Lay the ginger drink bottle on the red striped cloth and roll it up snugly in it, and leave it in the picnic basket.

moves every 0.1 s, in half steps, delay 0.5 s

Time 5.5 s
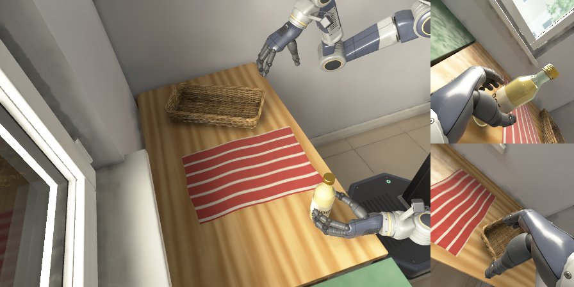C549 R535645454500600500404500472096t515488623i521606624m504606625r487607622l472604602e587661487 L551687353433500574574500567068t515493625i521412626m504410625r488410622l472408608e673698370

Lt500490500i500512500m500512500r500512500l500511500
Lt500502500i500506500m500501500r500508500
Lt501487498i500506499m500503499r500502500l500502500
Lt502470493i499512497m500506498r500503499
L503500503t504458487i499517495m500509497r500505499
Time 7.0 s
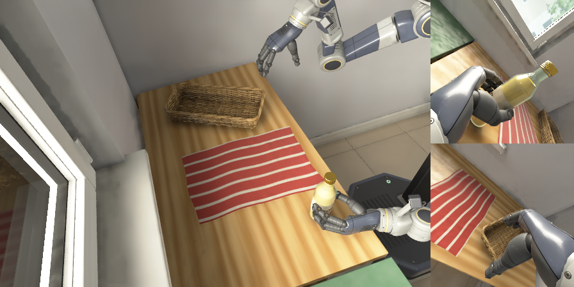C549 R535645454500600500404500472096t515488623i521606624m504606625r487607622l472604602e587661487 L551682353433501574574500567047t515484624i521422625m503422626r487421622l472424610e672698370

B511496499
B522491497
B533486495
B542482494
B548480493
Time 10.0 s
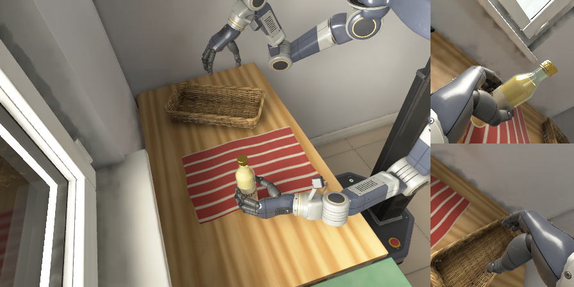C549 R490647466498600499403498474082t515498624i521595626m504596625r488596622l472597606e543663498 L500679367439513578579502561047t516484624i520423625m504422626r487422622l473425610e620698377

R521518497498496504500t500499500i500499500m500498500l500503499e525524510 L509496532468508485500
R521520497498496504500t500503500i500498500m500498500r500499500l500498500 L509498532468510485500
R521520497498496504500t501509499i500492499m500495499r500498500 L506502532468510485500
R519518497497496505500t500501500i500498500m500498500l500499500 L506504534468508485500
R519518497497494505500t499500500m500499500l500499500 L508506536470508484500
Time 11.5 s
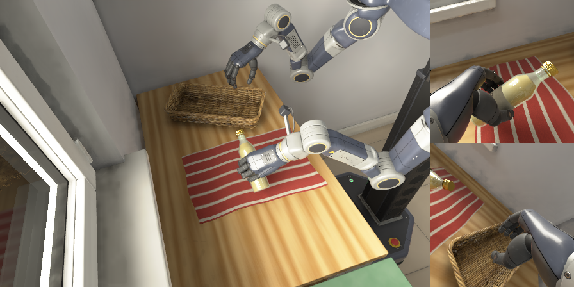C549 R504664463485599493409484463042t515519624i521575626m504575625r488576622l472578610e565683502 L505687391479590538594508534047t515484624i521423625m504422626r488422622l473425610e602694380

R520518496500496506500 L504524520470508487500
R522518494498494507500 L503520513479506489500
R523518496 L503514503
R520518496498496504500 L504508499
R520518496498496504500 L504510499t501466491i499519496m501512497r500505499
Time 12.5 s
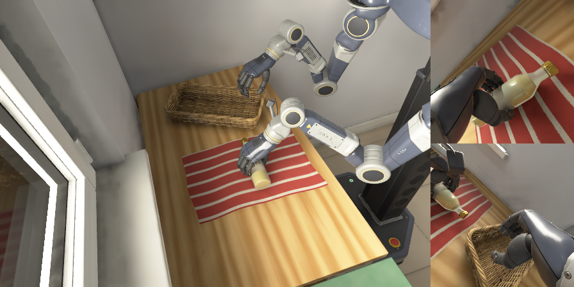C549 R513675461477597488414474456042t515519624i521575626m504575625r488576622l472578610e587695492 L507700400501600499598499522047t516484624i521423625m504422626r488422622l473425610e595690384

Lt500510499i500490500m500490500r500490500l500489500
Lt500508500i500493500m500493500r500493500l500492500
Lt499504500r500496500
Ll500498499
R504498499
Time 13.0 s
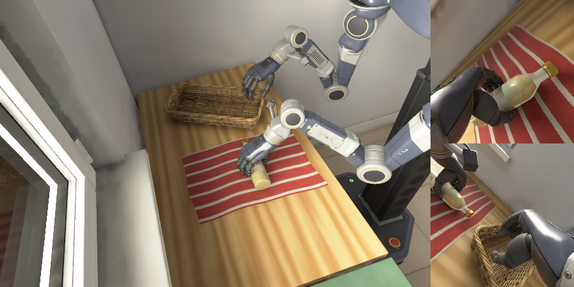C549 R516678461474596486416471454042t515519624i521575626m504575625r488576622l472578610e596697486 L507700400500600499598500522053t516488625i521420625m504420626r488419622l473422610e595690384

Lt500499500
Lt500499500
hold
hold
L503482500
R506498498 L504460499
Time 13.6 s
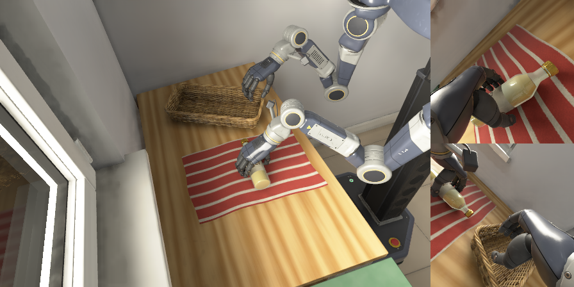C549 R516678461474596486416471454042t515519624i521575626m504575625r488576622l472578610e596698486 L507700400501600499598500522067t515495624i521412626m504412626r488412622l473412609e595690384

R522498483502500496500 L506434498
R539498466505500490500 L513422491500502500500t500496500i500504500m500504500r500504500l500506500
R545502458506500489500 L540440476501508502500t500488500i500511500m500512500r500512500
R542510457506500489500 L565472459501516502500i500512500l500506500
R541518459506500489500 L578494450500518503500t500491499i500504499m500502499r500505500l499504500
R537526460506500489500 L583502449500518503500t500499500i500502500m500503500r500502500l500504500
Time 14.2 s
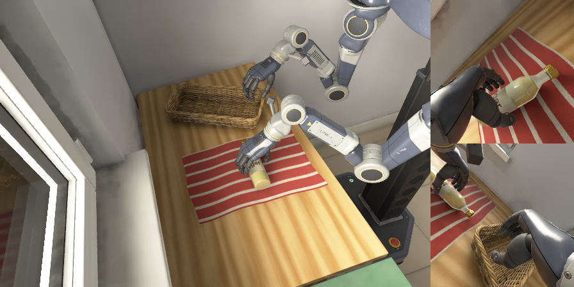C549 R517678460475596486416471454042t515519624i521575626m504575625r488576622l472578610e596698485 L508695400501600499598500522067t515494624i521412626m504412626r488412622l473411609e594689385

R531536462506500489500 L585508452501518502500t500496499i500504499m500503499r500502500l500504500
R523544466505500490500 L584514456500518500500t501482497i499512499m500509499r500502500
R519548467505498490500 L581528471500514500500t500495500i500502500m500501500
R518548469505498490500 L579542487500508500500t500504501i500497501
R519548470505500490500 L575554503
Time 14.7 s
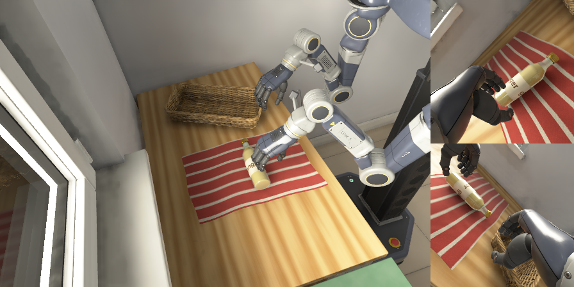C549 R528681450485598492414482453042t515519624i521575626m504575625r488576622l472578610e598698483 L521685391498600499599502510045t515482624i521423625m504421625r488422622l473419609e596691382

R519546473506500492500 L567556513
R511528482 L542536511
R505508493502500499500
R500500500
hold
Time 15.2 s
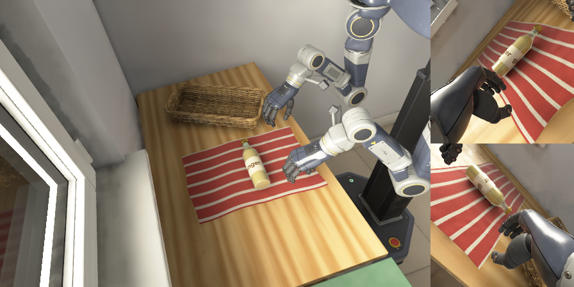C549 R535695440495600497413495452042t515519624i521575626m504575625r488576622l472578610e610698476 L545694384497600500600503498039t515479624i521425626m504425625r488424622l473422609e626698374

hold
hold
R501514502 L503514500
R498530501 L500530500
R500530500 L500530500
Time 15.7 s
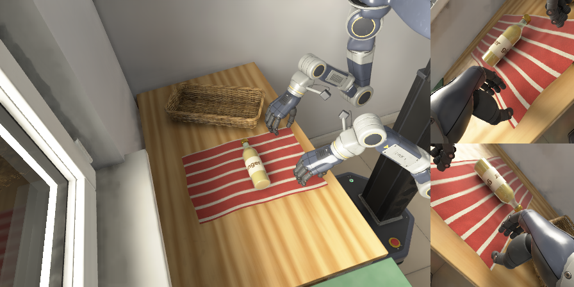C549 R536699438498600499413498451042t515519624i521575626m504575625r488576622l472578610e612698475 L550699385497600500600503498042t515482624i521425626m504425625r488424622l473422609e635698372

R500520500e524494482 L502520499
L503510500
hold
hold
Rt500502501i500497500m500497500r500497500l500497500 L500506500t501500500i500501500r500504500l500504500
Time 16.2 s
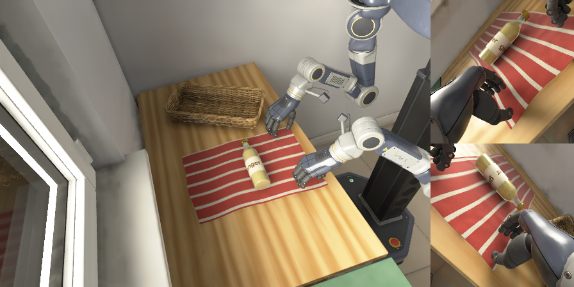C549 R536703438498600499413498451042t515519624i521575626m504575625r488576622l472578610e616697474 L550703385497600500600503498042t515482624i521425626m504425625r488424622l473422609e638698372

Rt500503500m500499500r500494500l500494500 Lt501495500i500503500m500501500r500507500l500507500
Rt500502500m500498500r500498500l500499500 Lt501490499i500506499m500503499r500506500
R500506500t500505500i500497500m500499500r500495500l500495500 Lt501485497i500508498m500504499
Rt500503500m500497500r500499500l500499500 Lt501489498i500505499r500502500l500502500
R497506497m500499500r500496500l500495500 L497504500t501491498i500504499m500504499r500502500l500502500
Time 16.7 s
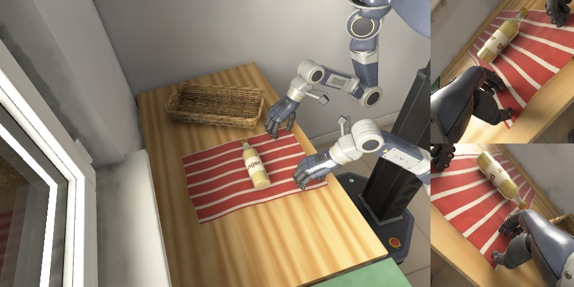C549 R536704438498600499413498451042t515519624i521575626m504575625r488576622l472578610e619697472 L550704385497600500600503498041t515481624i521425626m504425625r488424622l473422609e640698372

R495506497500500500500t501508499i500496499m500498500r500496500l500496500 L494502500502498499500t499505502i500499501m500502501r500501500
R493506498t500505500i500497500m500496500r500498500l500498500 L493502501i500500501m500503501
R492506497499500498500i500495500m500495500r500497500l500498500 L493502501500500497500t499504502i500501501m500503501r500503500l500502500
R493506495500500497500t500503500m500495500 L494504500m500504501
R493506495t500504500i500495500m500495500r500496500l500496500 L494504500t500499500i500501500m499500500r500504500l500504500
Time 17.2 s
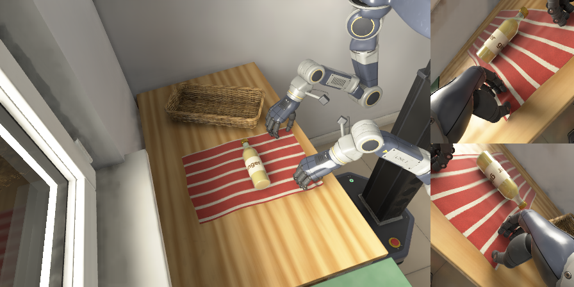C549 R536704438498600499413498452036t515520624i521571626m504572625r488570622l472572610e619697472 L550704385497600500600503498023t516469622i521433624m504428624r488431622l473429609e640698372

R493506495t500505500m500495500 L494506500499500498500t501492498i500503499m500501499r500503500l499504500
R495506497t500509500i500495500m500495500r500495500l500495500 L493506498t501486497i500506499m500502499r500503500
R495506497t501503500i500499500m500499500r500495500l500494500 L493504498i500505499
R493506495t501509498i500496499m500498499r500494500l500494500 L494504500m500502500l500501500
R493506495t502514497i500493498m500496499r500495500l501494500 L496502498t500496499i500503500m500502500r500502500l500503500
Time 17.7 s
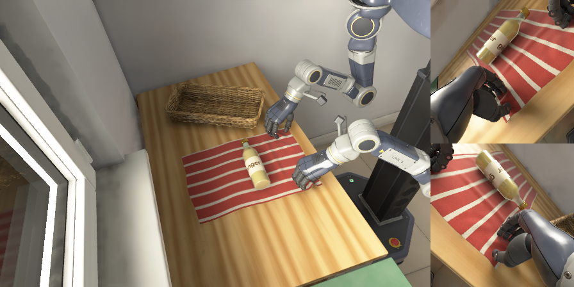C549 R534704437500600500413500452028t515523624i521565625m504566625r488565622l472568610e614698474 L548704385499600500600501499022t515472624i521435625m504434625r488435622l473432609e637698372

R495506497t502516496i500492498 L496502498t500497499m500502500r500503500
R496504495t501511497 L494502500t500497499i500502500l500503500
R496502495500500503500t500506498i500496499m500498499r500498500l500498499 L494502500t500497499i500502500m500502500r500502500
R497502497m500498500r500498500 L496502498t500496499r500502500l500502500
R497502497i500497499r500498500 L496502498
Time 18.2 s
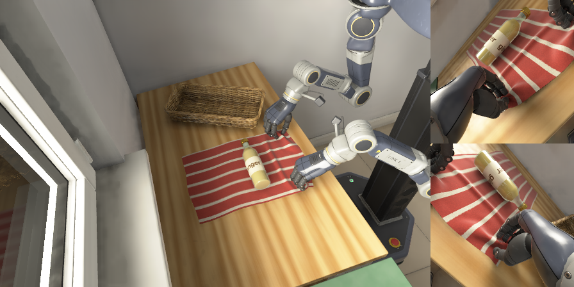C549 R533704436500600500413500451017t515528624i521560625m504561625r488558622l472560610e611698476 L547705385499600500600501499004t516459621i521441623m504437624r488438622l472436609e635698373

Rt500505499m500498500r500498500l500499500 Li500502500m500501500l500502500
R497500500i499496499m500498500 L499500498t500495498m500502500r500501500
R494488500t500506499r500498500l500498500 L496490498r500501500
R490476498t500506498i499495499m500498500 L490476498i500503499r500502500l500501500
R482462495t501507498m500497499r500498500l500498500 L480462496500500503500t500495499
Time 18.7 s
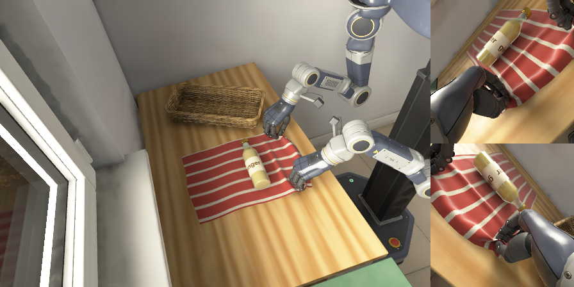C549 R531704435498600500413499451001t516539621i521553623m504556624r488554622l473556609e611698476 L545705385499600500600501499001t516458621i521444624m504440624r488442622l472440609e634698373

R476454494i500494499 L475456493
R485468495i500494498m500497499 L483470496500500500500
Rt501508497m500497499r500499500l500499500 L496488498t500495499i499504499m500503500l500501500
R503498500i500494498m500497499r500498500l500499500 Lr500501500
Lm500503499
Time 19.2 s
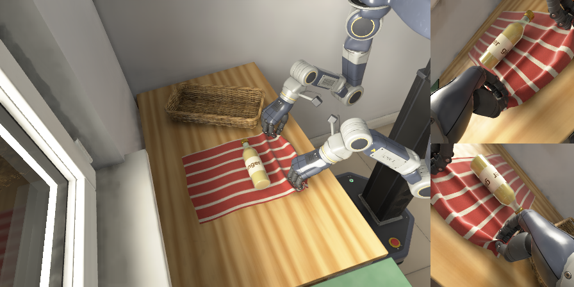C549 R528700434498600500413499451000t516539622i520553624m504555624r488552622l472553609e600698481 L542700384498600500600502499000t516457621i521443624m504440624r488444622l472442609e627699374

Rt500509497 Lt501494498i500506498m500502499r500502500l500502500
Rl500499500
R490494498i499494498 L490494498
R464474492m500497499 L464472489
R440456486 L438454480m500502500
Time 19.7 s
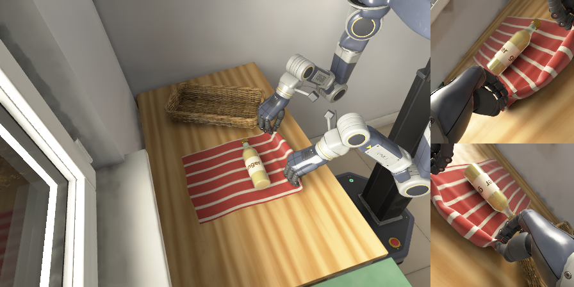C549 R526696434499600500413499451000t516539623i521553625m504554624r488550622l472552609e592697485 L540696384499600500600501499000t516456622i521443625m504442624r488445622l472443609e622698375

R426448482t501510497i500493497 L425450478
R425452481 L425454478
R428464481m501497499 L428464478i499507498r500501500l500501500e422468508
R430478481r500499500l500499500 L429478480
R432492483e453466498 L429492480
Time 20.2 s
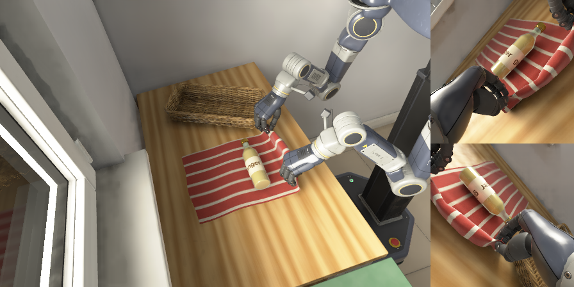C549 R521692433498600500413498451000t516538623i521553625m504554624r488549622l472551609e585696487 L535692382498600500600502499000t516455622i521443625m504443624r488446622l472444609e617698376

R435506483m500496499 L432504480t501493498
R446524487498500501500 L444522485
R461536489 L458536489
R475542493t500511496 L475544493t501493497m500502499r500501500l500501500
R486542496 L488544495i500508497
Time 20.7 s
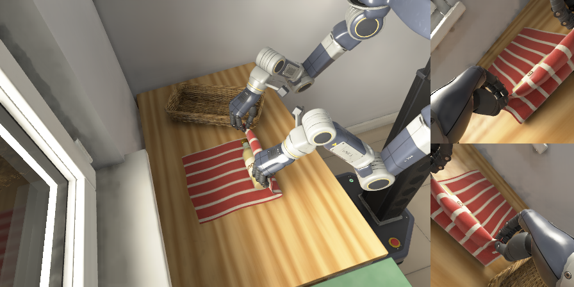C549 R500683428499600500413499451000t516539623i521553625m504554625r488548622l472550609e560684488 L513683376499600500600501499000t516456622i521443625m504444624r488447622l473445609e593690378

R493540498 L495542497
R497534500t500510497i499493498 L496534498i500508498
R497518500t500507498i499496499m500499499r500503500l500503501 L496518498t500498499i499505498m500501500r500498500l500498500
R496504498t499498500i500504500m500505500r500507499l500509501 L496504498t499507502i500499500m500497501r500493500l499493500
R495498497t499495501i500508500m500508500r500511500l500512501 L495498497t499511502i500496500m500495501r500492500
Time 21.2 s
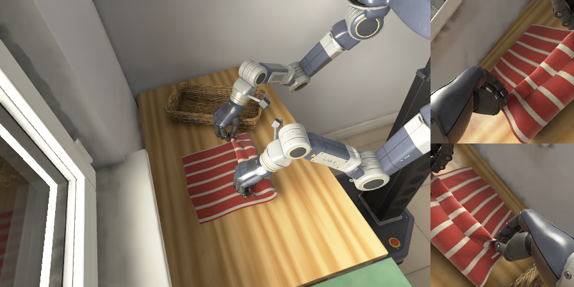C549 R488691425499600500413499451000t516539623i521553625m504553625r488548622l472550609e556681487 L501691373499600500600501498000t516455622i521443625m504444624r488448622l473446609e588687376

R495498497t499493501i500509500m500508500r500508500l500508500 L495498497t499513502i500494500m500493501r500491500l500492500
R496498498t499492501i500509500m500507500r500509500l501507499 L496498498t500510501i500493500m500494500r500493500l500493500
R496498498m500505500r500508500l501506499 L496498498m500496500r500495500l501494500
R496494498t500494500i500506500m500505500r500509500l500508500 L496494498t500505500i500495500m500495500r500494500l500494500
R496484498t500495500m500504500r500507500l500507500 L496484498t500505500i500495500m500495500r500495500l500495500
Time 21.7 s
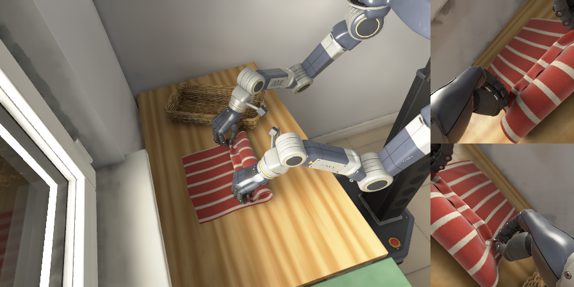C549 R486697424499600499413499451002t516538623i521554625m504556625r488552621l472555610e558683486 L499697373499600500600501499000t515459623i521443625m504443625r488444622l472442609e590688376

R496460498t500493500i500506500m500506500r500507500l500508500 L496458498t500507500i500493500m500493500r500493500l500493500
R493440501l500505500 L498440501t500505500i500496500r500496500l500495500
R489434509498502501500t500488500i500511500m500512500r500511500l500511500 L508440512500496506500t500511500i500489500m500489500r500489500l500491500
R481442524498504504500t500482500i500518500m500517500r500517500l500517500 L520454525499494511500t500514500i500486500m500486500r500487500l500486500
R469456543497508508500t500476500i500524500m500523500r500519501l500521497 L535478543497490518500r500488500
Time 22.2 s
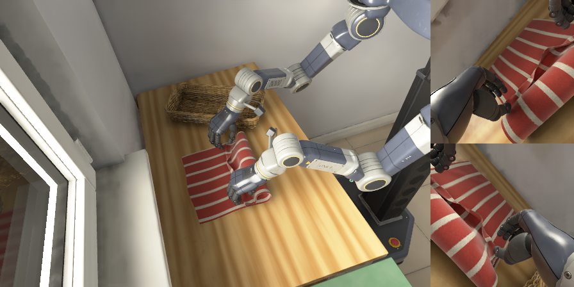C549 R484696424499600499413499451023t515528624i521566625m504566625r488566621l473568609e557682486 L497697372499600500600501499022t515472624i521434625m504435625r488434622l473432609e589687376

R459468560496512511500m500518500r500517500e494490527 L546500555497486524500
R455474566495514512500r500511500l500507497e499492530 L551510561497484527500
R455476566495514512500 L551510561497484527500
R455478566494514511500 L551510561497484527500
R459482557495512510500 L553512560497484527500
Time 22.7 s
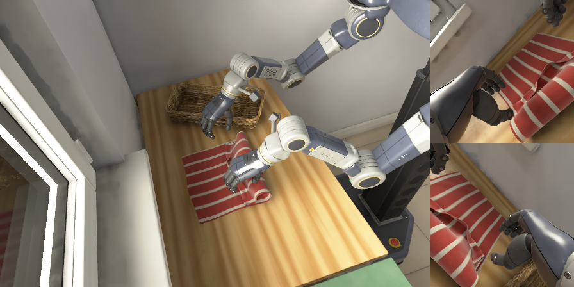C549 R480682427496600498412496453056t515512624i521582625m504582625r488583622l472586610e550676486 L499684375492600499600508502052t515486624i521419625m504419625r488419622l473417609e585685377

R478490533498508507500 L551514561496486525500
L545512554497488521500
L526504530499492514500
hold
hold
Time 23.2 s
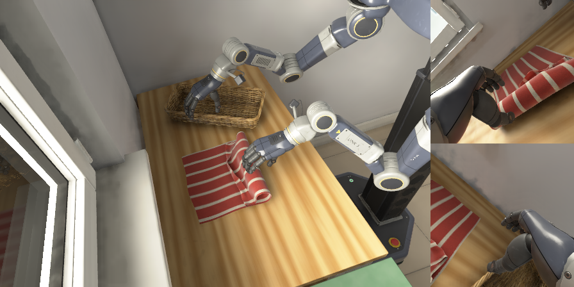C549 R467675445486599494407485466084t515497624i521596625m504596625r487597622l473594607e550674492 L511686392468595493593532516059t515490624i521416625m504416625r488415622l473413609e607695380

hold
hold
hold
Lt509496501i500494500m500498501
Lt535479498i501483498m500486502r499493500l499498500
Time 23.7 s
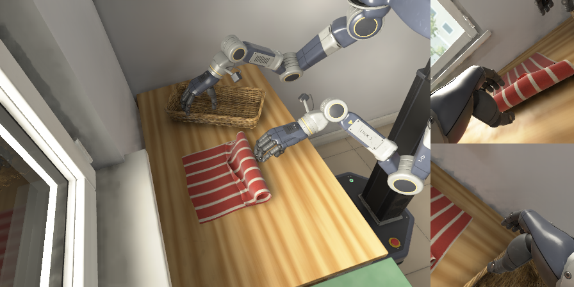C549 R465675447483598494407483468084t515497624i521596625m504597625r487597622l473594607e551674494 L518687401456589489586545522059t515490624i521416625m504416625r488415622l473413609e619698377

Lt553455484i503461488m500463498r498475498l496492497
Lt546434465i505453478m500443483r496454487l493481492
Lt512428454i505460475m501453481r496452479l490470480
Lt489446463i503480484m501469480r497467480l491473479
Lt483470478i501491491r498485488
Lt493491493m500493493r499494494
Lt494498501l499498498
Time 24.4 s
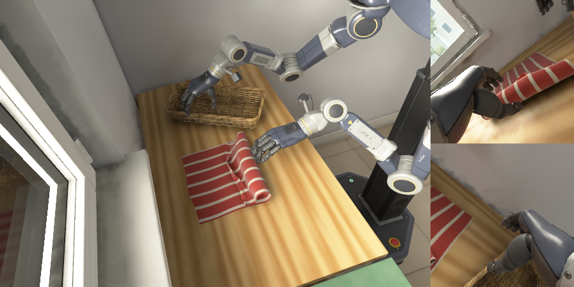C549 R465675447484598494407483468084t515497624i521596625m504597625r487597622l473594607e551674493 L518688401457589489587545522058t560462618i523388619m504390627r486399622l470408608e619698377

L508526501t497499501
L515562502
L518582503
L518584503t501500500
L514568501
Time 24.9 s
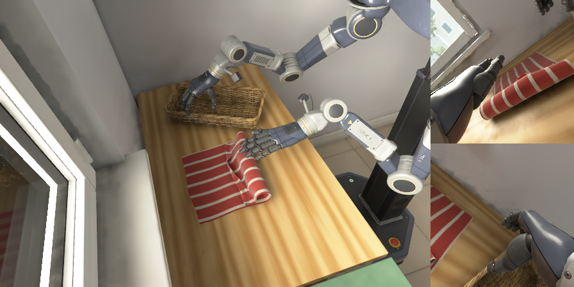C549 R465675447484598494407483468084t515497624i521596625m504597625r487597622l473594607e551674493 L518688401457589489587545522030t559397574i527357597m504348604r482357599l460378586e619698377

L507544502t499500500
L490520498t497499500
L472506493
L450504485t496498500
L431502478t501500500
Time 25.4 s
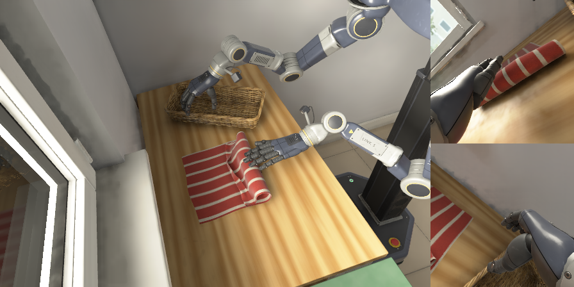C549 R465675447484598494407483468084t515497624i521596625m504597625r487597622l473594607e551674493 L522705401457589489587545522030t557397575i527356597m504347602r482355598l460377585e630698372

L421500476i500502501r501501501
L418500476
L418500476t502501500
L418502473t501502502i500499500
L418504473
